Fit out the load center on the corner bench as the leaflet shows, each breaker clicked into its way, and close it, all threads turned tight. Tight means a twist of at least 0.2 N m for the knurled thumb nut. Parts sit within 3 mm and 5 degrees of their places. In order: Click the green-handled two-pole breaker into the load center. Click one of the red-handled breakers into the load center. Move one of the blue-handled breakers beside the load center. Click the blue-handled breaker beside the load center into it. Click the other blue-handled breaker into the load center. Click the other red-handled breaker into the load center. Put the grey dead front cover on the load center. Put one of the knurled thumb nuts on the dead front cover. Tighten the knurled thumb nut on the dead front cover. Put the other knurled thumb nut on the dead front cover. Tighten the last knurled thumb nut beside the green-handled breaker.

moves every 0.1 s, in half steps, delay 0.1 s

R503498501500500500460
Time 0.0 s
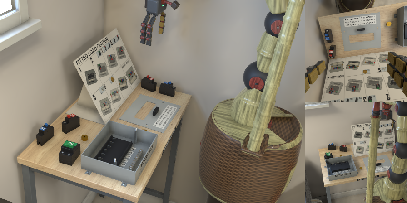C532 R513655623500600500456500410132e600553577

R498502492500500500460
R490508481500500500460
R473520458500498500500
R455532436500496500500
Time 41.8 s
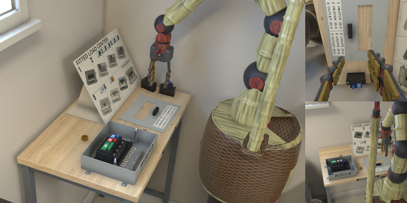C532 R525706627503600507407500536055e587563584

R560508622507502496500
R556508613
R544506592
R531504563504500500500
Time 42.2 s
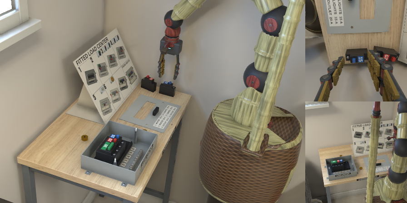C532 R537708651504600509407500537055e587565594

R518500534
R508498511
R503498501
hold
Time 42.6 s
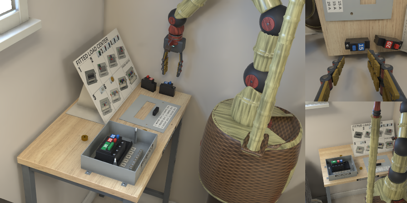C532 R540708658504599510407500537055e588565598

hold
hold
hold
R501498497
hold
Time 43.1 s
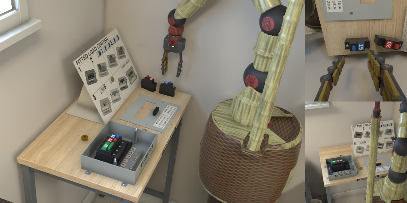C532 R540708658504599511407500537055e588566598

hold
hold
R499512498
R497528499500498500500
R497546499
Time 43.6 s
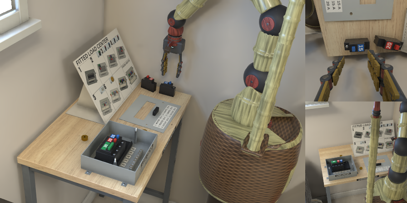C532 R539710658504599511407500537055e587566598

R496554500502496499500
R499548498
R501534497
hold
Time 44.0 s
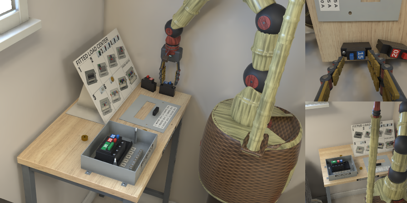C532 R538721658505599511406501535055e582571603

R504502498
hold
R502498499
R502498499498500501460
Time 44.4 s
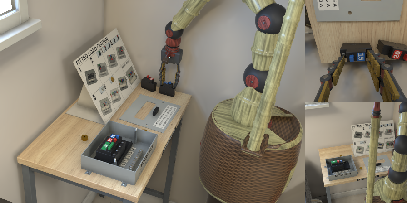C532 R539722658504599512406500535055e581572604

R502498499500500500460
R502496499500500500460
hold
hold
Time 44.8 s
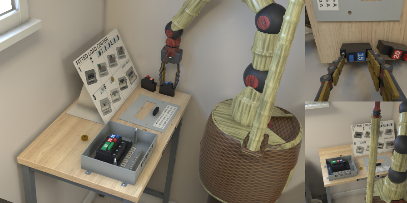C532 R538722658504599511406500535053e581572604

R502498499500502500460
R502498499500500500460
R502498499500500500490
R502498499500500500490
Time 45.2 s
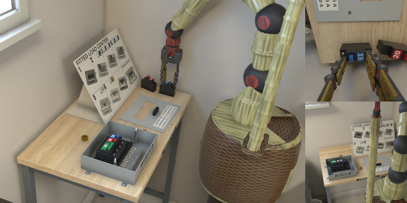C532 R539722658504599511406500535043e581572604

R502498499500500500490
R502496499
R502484499
R501466497
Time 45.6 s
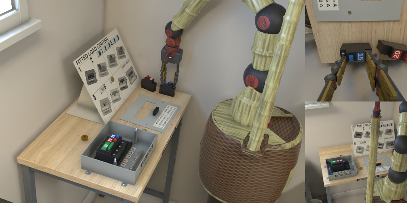C532 R539722658505599511406500535043e581572604

R497432490
R491408478
R476400451
R464416419
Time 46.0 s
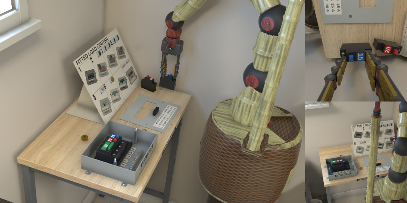C532 R537708655504599512406500535043e586566598

R451444395
R445470384
R444488378
R444494378
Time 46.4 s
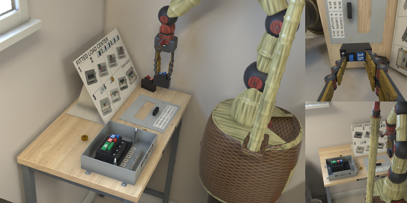C532 R527699634505599512406500535043e590561585

R444498378
R447498379
R447498379
R444496378498498501500
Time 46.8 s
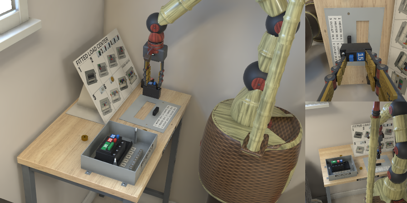C532 R516699609505599512406500535043e588561578

R444496378
R446498377
R445498380
R445496380
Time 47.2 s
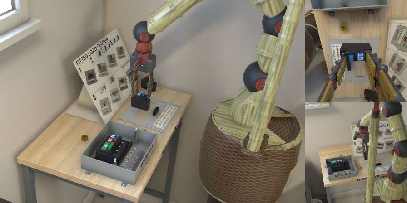C532 R504699584505599513406500534043e581563571

R445496380
R448498381
R452498388
R456496401
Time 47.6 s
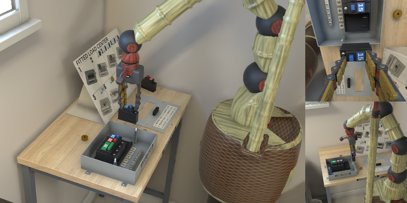C532 R492699560505599513406501534043e572566563

R468496427
R481496456
R494498480
R499496494
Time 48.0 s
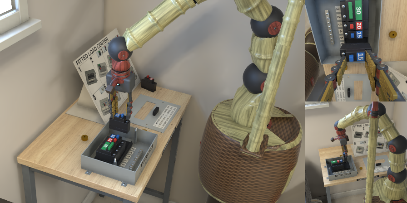C532 R486698546505599512406501534043e566569557

hold
hold
R503510501
R503526501501498502500
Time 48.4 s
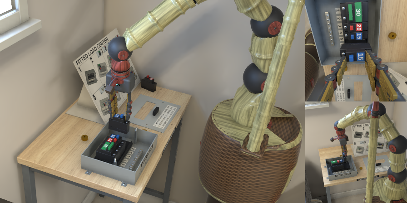C532 R486699546505599512406500534043e566569557

R503546501
R502556499
R502556499500498500500
R502548499
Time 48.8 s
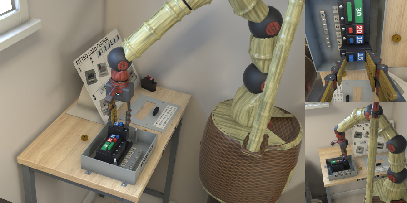C532 R486709545504599512406500533043e562572556

R504534498
R504524500
R504516500
R505516502
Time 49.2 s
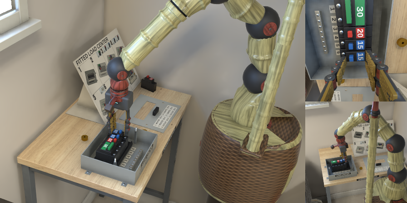C532 R486717545504599512405500533043e557576555

R505516502
R505522502
R505528502
R505534502
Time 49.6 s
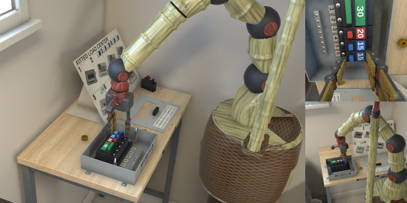C532 R486718545503599512406499533043e556577555

R507534501
R507530501
R505514502
R505498502
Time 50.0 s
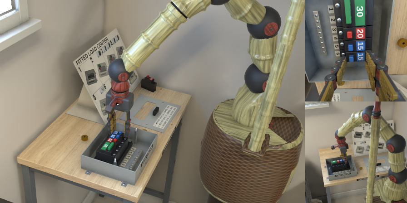C532 R486718545503599512406499533043e555578554

R505494502
hold
hold
R504494500499498498512
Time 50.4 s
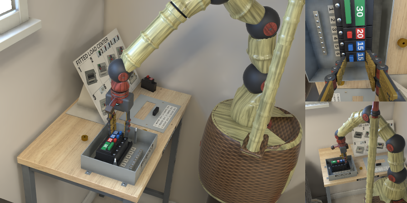C532 R486718545503599512406499533043e557577555

hold
hold
hold
hold
R503496501
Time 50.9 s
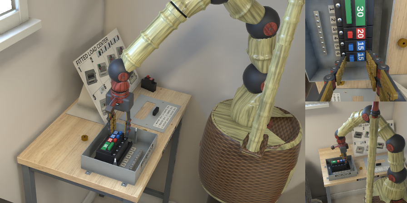C532 R486718545503599512406499533048e557577555

hold
hold
R503488501
R504472503
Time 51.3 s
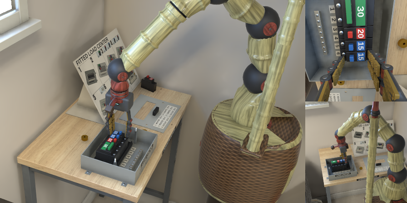C532 R486718545504599512405500532055e557577555

R505444509500502500500
R509416520498504501500
R513414550498508501500
R525440593496510502500
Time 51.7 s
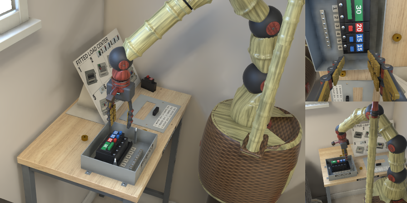C532 R486705548503599511406499534055e562572557

R533476625496510500500
R535498638496508500500
R535508638497508499500
R536512635498508501500
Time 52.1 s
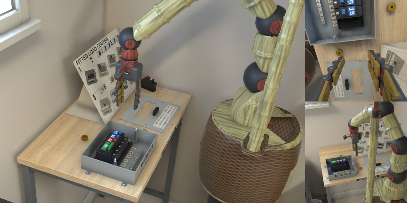C532 R492701573503600507408500540055e571567567

R536510635498508501500
R536510637499508503500
R537508639501508502500
R537510639500508500500
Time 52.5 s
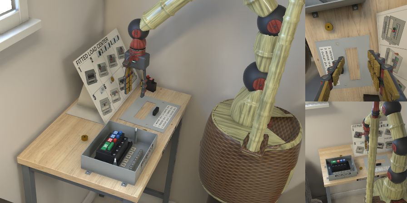C532 R499704600502600504411500545055e574566578

R535510638498508501500
R535512638499510503500
R536510640501510502500
R536510637500508500500
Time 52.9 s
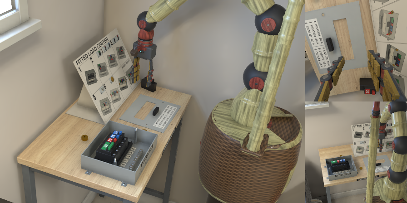C532 R506706629501600502414500551055e575568589

R535510633498508501500
R533510625499508503500
R528508603501506502500
R520506568
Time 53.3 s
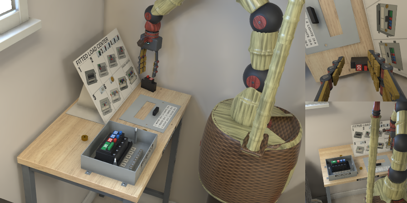C532 R512708655500600499417500556055e574572602

R511502537502502499500
hold
hold
R501498497
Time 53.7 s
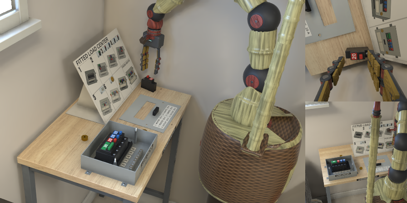C532 R514709662500600499418500557055e574574608

hold
R500506500
R497520499501498502500
R496538497
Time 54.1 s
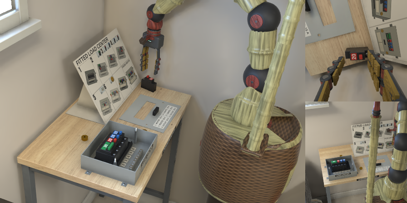C532 R514710662500600500418500557055e573574608

R496552497500498500500
R499552498500498500500
R499542498
R501522497
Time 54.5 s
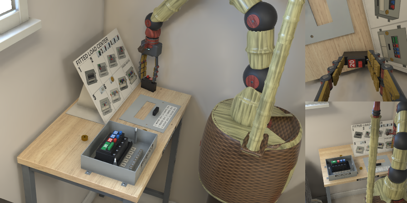C532 R513721662500600500417500555055e569579611

R503508496
hold
hold
hold
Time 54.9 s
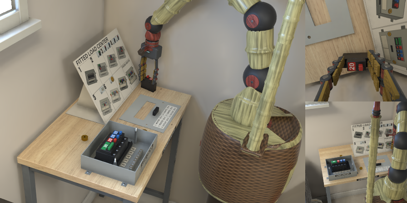C532 R513723662500600500417500555055e568580612

R502496499500500500460
R502496499500500500460
R502496499500500500460
R502496499
hold
R502496499500500500460
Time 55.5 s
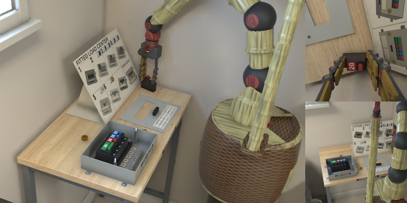C532 R513723662500600500417500555046e568580612

R502496499500500500460
R502496499500500500490
R502496499500500500490
R502496499500500500490
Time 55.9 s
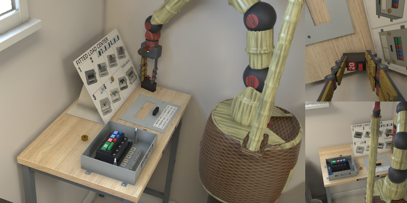C532 R513723662500600500417500555043e568580612

hold
hold
R502488499
R501472497500496500500
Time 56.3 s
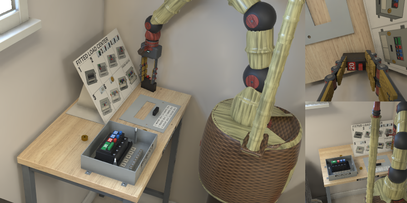C532 R513723662500600500417500555043e568580612

R501446493500476500500
R499418485500442500500
R494406467501416502500
R489414445500404500500
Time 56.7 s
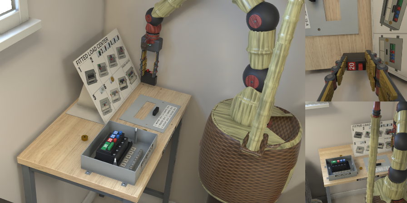C532 R513711661500600500405500531043e572575608

R485438420499400498500
R477460401499398498500
R472478383500398500500
R472488370498396501500
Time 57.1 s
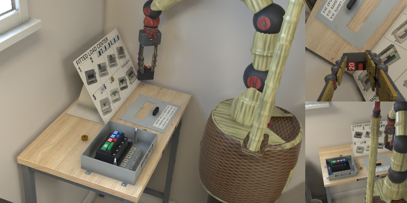C532 R509700643500600501408500461043e577568597

R472494361498396501500
R471498359497396499500
R471498359497396499500
R471498359498394501500
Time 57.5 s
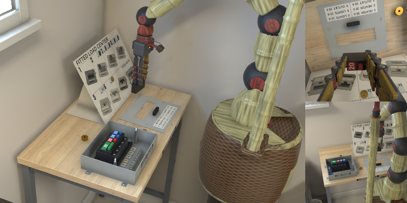C532 R502699615501600501458501409043e578565585

R471498359498394501500
R472498358497394499500
R471496361497396499500
R471498361496396500500
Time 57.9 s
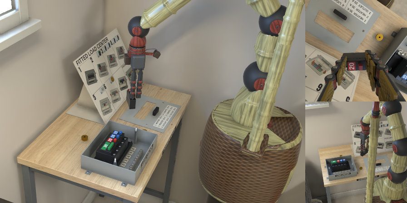C532 R496699586501600502532501405043e577564575

R472498366496398500500
R473498372496404500500
R478498394498422501500
R487498428498446501500
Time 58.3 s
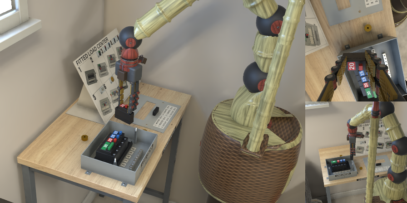C532 R490699559501600501586500448043e573566566

R493498461496468502500
R500496487
hold
R503496501
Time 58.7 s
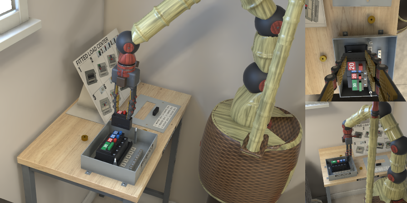C532 R488699552500600500594500466043e571567563

hold
R502504499
R503516501
R503536501
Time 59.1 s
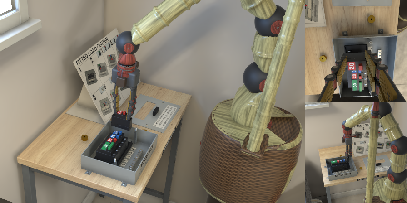C532 R488700552500600500594500466043e571567563

R502552499500498500500
R504560498
R501554497
R504542498
